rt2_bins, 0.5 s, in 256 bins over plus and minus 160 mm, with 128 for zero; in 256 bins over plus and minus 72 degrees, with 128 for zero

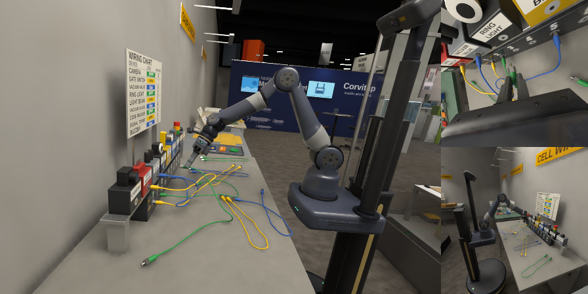R 643 16 146, 46 37 -80, 4 -91 -40, 12. Base. Camera 529 899 474, -2 -97 -26, -100 0 9

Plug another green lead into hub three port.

0 152 117 65 131 128 123 255 128 128 128
